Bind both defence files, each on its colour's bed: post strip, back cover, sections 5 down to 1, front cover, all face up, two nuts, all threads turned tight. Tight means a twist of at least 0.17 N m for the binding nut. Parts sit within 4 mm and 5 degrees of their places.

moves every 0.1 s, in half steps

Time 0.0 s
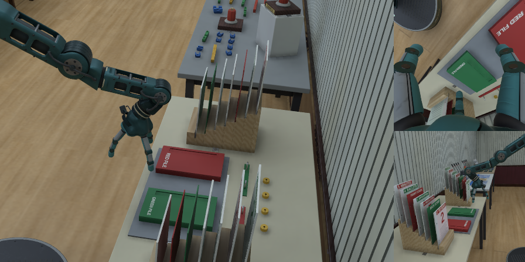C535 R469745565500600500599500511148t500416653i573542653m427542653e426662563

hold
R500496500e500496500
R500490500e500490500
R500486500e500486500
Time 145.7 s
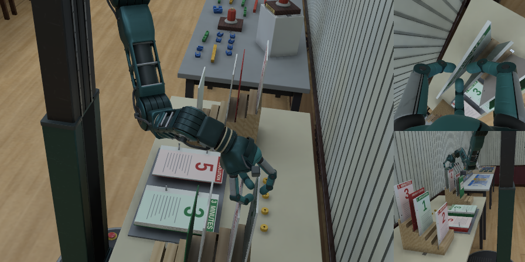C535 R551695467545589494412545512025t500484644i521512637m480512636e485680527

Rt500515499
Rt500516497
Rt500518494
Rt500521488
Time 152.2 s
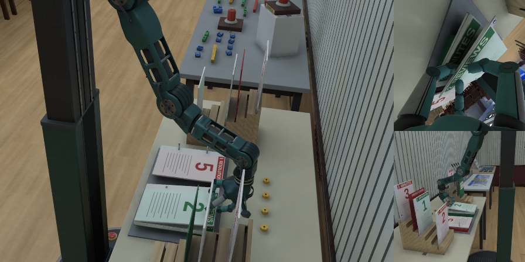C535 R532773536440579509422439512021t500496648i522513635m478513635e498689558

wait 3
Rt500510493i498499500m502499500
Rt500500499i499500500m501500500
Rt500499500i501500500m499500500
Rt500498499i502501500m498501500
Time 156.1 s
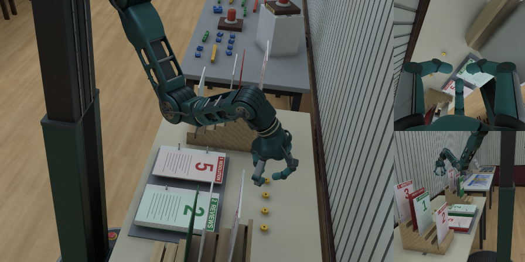C535 R561705494503600500400503506030t500477636i520512636m480512636e501679537

R461404421497504465500
R446412420497506463500
R433428421496508461500
R425460426496510461500
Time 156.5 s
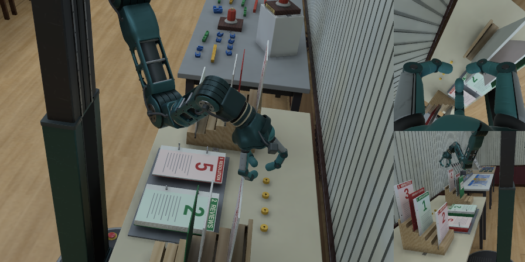C535 R552686477530595497405530509030t500477636i520512636m480512636e492677526

R432494438497508465500
R457528465498506479500
R484542487
R500532500
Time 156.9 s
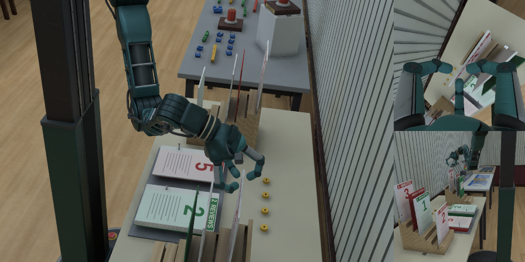C535 R542689469546589494412546513030t500477636i520512636m480512636e481681527

hold
hold
hold
hold
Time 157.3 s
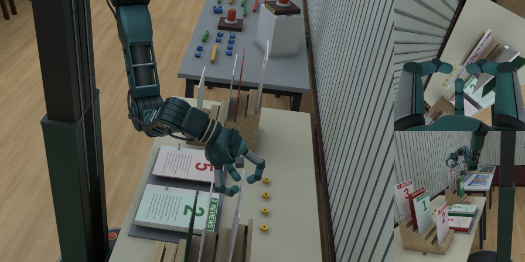C535 R542690469545589494412545513030t500477636i520512636m480512636e481681528

R500514500
R500530500
R500542500
R499540498
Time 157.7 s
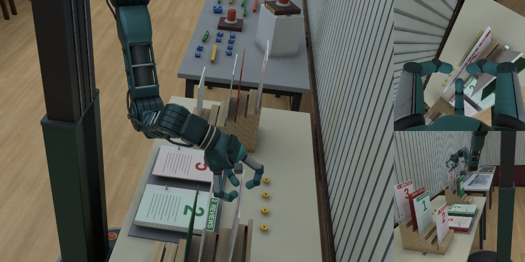C535 R542695469545589494412545513030t500477636i520512636m480512636e481683529

R497532499499500498500
R498520501
R498510501
R501504502
